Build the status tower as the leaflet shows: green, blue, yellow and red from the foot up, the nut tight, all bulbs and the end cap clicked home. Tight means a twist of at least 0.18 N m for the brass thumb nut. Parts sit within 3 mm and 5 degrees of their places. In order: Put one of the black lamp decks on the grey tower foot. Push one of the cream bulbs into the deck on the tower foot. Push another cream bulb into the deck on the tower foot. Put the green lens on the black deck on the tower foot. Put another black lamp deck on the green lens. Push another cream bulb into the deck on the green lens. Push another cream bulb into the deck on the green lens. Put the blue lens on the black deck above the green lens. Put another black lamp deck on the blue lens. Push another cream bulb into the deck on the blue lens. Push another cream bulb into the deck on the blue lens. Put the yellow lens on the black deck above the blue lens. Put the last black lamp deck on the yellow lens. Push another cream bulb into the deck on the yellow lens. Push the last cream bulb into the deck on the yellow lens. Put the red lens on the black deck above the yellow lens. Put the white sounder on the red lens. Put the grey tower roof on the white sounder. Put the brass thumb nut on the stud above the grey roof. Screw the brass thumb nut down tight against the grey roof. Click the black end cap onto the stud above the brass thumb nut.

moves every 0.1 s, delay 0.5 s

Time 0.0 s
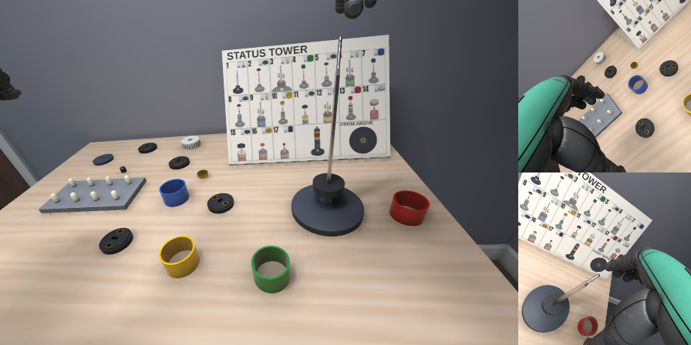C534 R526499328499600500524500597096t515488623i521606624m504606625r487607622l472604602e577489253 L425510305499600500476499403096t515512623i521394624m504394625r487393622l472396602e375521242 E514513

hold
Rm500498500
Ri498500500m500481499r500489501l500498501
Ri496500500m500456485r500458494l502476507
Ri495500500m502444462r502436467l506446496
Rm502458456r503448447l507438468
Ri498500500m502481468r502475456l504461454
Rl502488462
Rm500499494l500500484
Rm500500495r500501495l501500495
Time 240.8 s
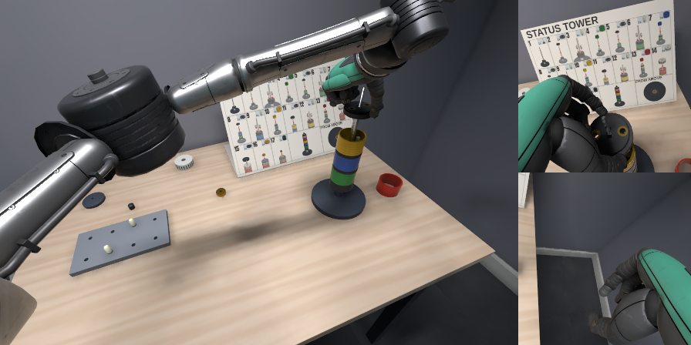C541 R620557344500600500527500596013t515527624i515566625m506543575r490540566l479539560e620536241 L548555363534591522555500416035t516489624i515422625m507455564r490458557l478459553e464530311 E516531

R485506493500499501500 Lt500501500i500499500
R473511487501498502500 L499501499t500501500i500499500
R463516483501497503500 L499501499t500502500i500498500
R456519479500497503500 Lt500503500i500498500
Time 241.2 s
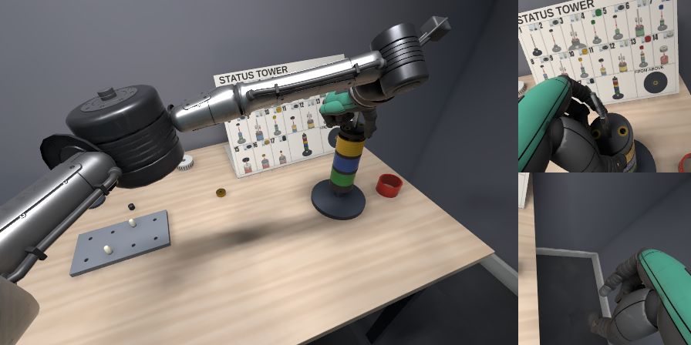C541 R620557345500600500527500596013t515527624i515566625m506543575r490540566l479539560e620536241 L548566363534591522555500417035t516489624i515422625m507455564r490458557l478459553e463535311 E516531

R453521478500497504500 Lt500505500i500493500m500500502r500501501l500500501
R452521478500497504500 L495499497t500507500i500490500m500501505r500500502
R452521478500496505500 L488496492t500504500m500500506r500502506l501503503
R452521478500496504500 L478491486500501501500m500500506l501502504
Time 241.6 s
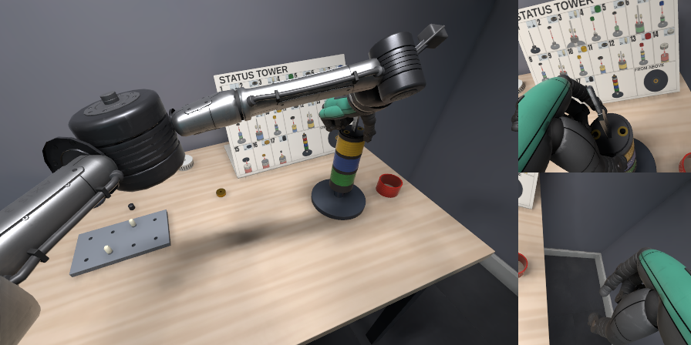C541 R614560342499600500526500597013t515527624i515566625m506543575r490540566l479539560e621537238 L548567363534591523555500417037t516490624i515421625m507455564r490458557l478459553e463536311 E516531

R452521478500496504500 L469488481499503501500t499495500i500502500m500500506r500501506l501501506
R451521478500496504500e500505498 L462491479499508501500t499490500i500509500r500500504e453498503
R452521481500496504500 L458499480499512502500t500487500i500511500e445501500
R452521488500496504500 L457512481499516503500t500488500i500511500e441506496
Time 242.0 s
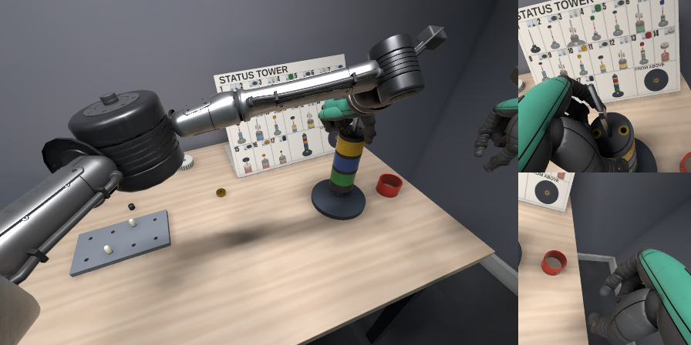C541 R596568334494600501522500598013t515527624i515566625m506543575r490540566l479539560e623541232 L547568363534591522555500416045t516495624i515414626m507456566r490458558l478459553e462536311 E516531

R453521498500496505500 L458524482499519503500t500490500i500511500e439512490
R454521510500497505500 L458533482498520503500t500491500i500512500e438514484
R454520520500497504500 L457535482498520503500t500492500i500506500
R454521524500496503500 L457536482499520503500t500498500i500506500
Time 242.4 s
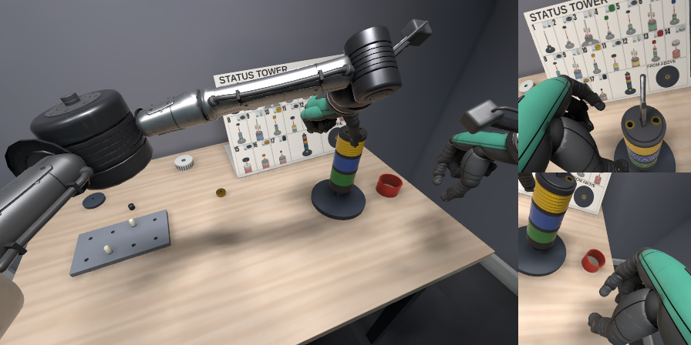C541 R576577326489599501516500599013t515527624i515566625m506543575r490540566l479539560e623544230 L536564356535591521551500414043t515493624i515413626m507456574r490460565l479461559e449536313 E516531

R454521525501496504500 L458536482499519503500t500497500
R455522526501497504500e473515533 L460538483499519503500t500500499
R455521526501497504500 L463540484499519503500t501494499i501507498m500500498r500500498l500500498
R455520526501497504500 L468541487499519502500t500501500i500501499m499500500r500501500l500500499
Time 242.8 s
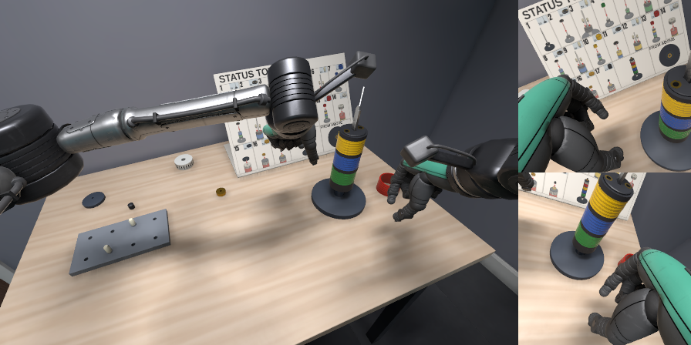C541 R557585324483599501512501599013t515527624i515566625m506543575r490540566l479539560e620548236 L519571348535593512529502404022t515479624i515428626m507456574r490460566l479461560e425539309 E516531

R455521526502497504500 L473541489499517502500t500497500i500504499m500500499r500500499
R457521525502497503500 L481534492499513502500t500496499i500504499m500500497r500500497l500500498
R460519523501497503500e467509521 L489524495500509501500r500500497l501500497
R470514518501498503500e474505516 L495512498500505501500t500501501i500496501m500500502r500500502l500500501
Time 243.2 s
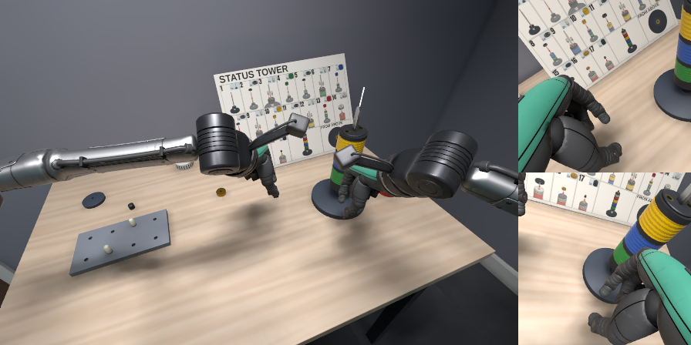C541 R539594334478598500506502600013t515527624i515566625m506543575r490540566l479539560e610555251 L503586341533594502502501400015t515475624i515433626m507456574r490460566l479461560e403543297 E516531

R480509513501499502500 Lm500500502r500500502l500500502
R491504507 L500499500500500500500m500500502r500500502l500500502
R497501503 Lm500500501r500500501l500500501
Li499499500
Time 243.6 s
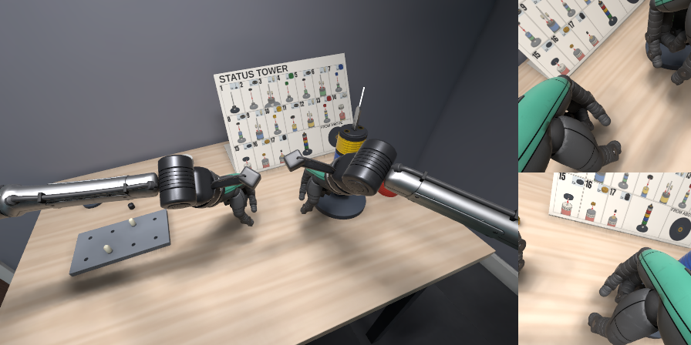C541 R521602344474596500502501600013t515527624i515566625m506543575r490540566l479539560e596561262 L492602336529595494479500402010t515472624i516438624m506456573r490460565l479461558e392544286 E516531

hold
hold
B500502503
B500506511
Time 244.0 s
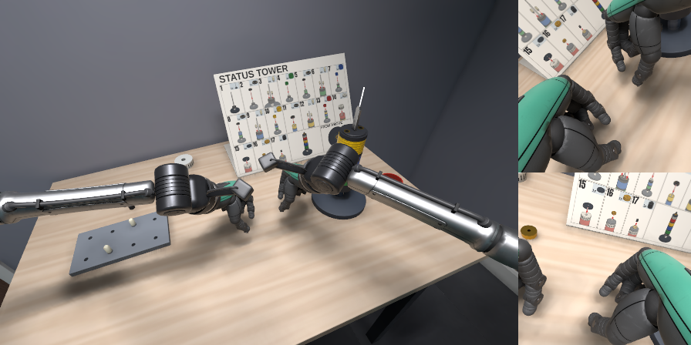C541 R511607350471596499499501600013t515527624i515566625m506543575r490540566l479539560e588562267 L490606335528596492475500403012t515473625i516435625m507456573r490460565l478461559e391545285 E516531

B500509517
B500507514
hold
B500501502
B500502503
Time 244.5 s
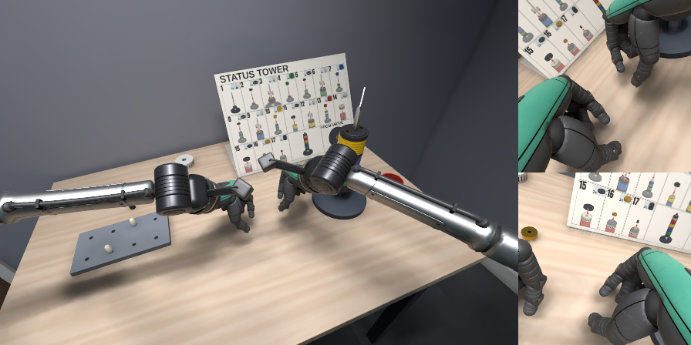C541 R511607350471596500500500600013t515527624i515566625m506543575r490540566l479539560e588563267 L490605336528596493475500403013t515473625i515434625m507456574r490460566l478461559e391545286 E516531

B500503505
B500504507
B500505508
B500505509
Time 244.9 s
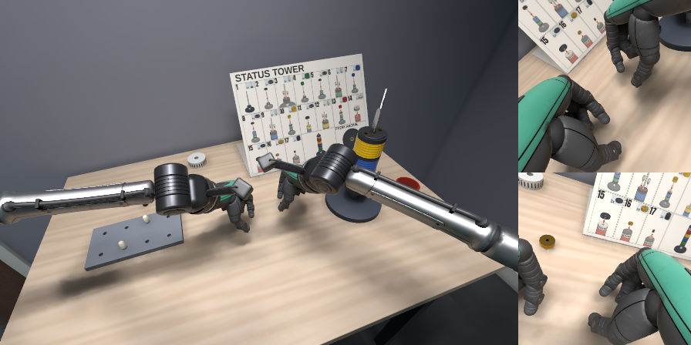C541 R511607350472596500499500600013t515527624i515566625m506543575r490540566l479539560e589563267 L491605336529595492475500403013t515473625i515434625m507456574r490460566l478461559e392545285 E516531

B500506511
B500507513
B500508514
B500508515
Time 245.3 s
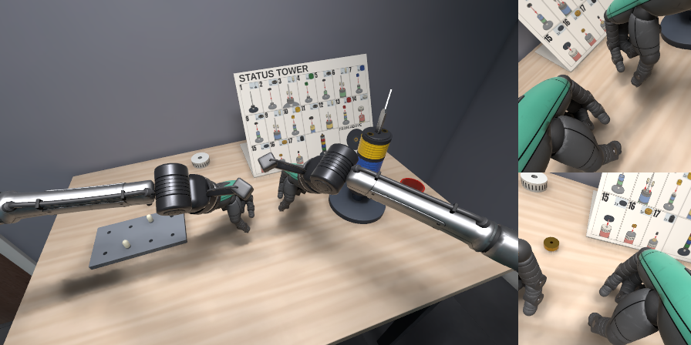C541 R511607350471596500500500600013t515527624i515566625m506543575r490540566l479539560e589563267 L491605336528596493475500403013t515473625i515434625m507456574r490460566l478461559e392545285 E516531

B500508516
B500509516
B500509517
B500510518
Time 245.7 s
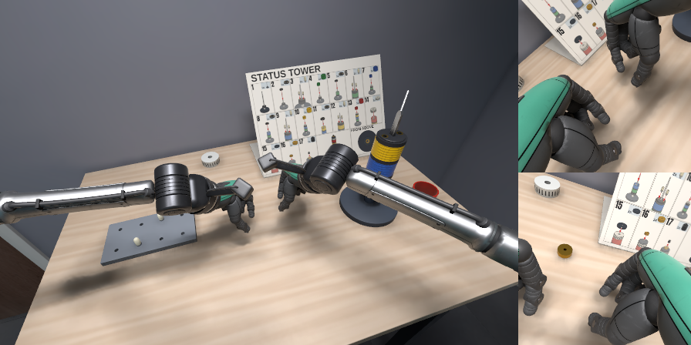C541 R511607350471596500500500600013t515527624i515566625m506543575r490540566l479539560e588563267 L490605336528596493475500403013t515473625i515434625m507456574r490460566l478461559e392545286 E516531

B500510519
B500511519
B500511519
B500511519
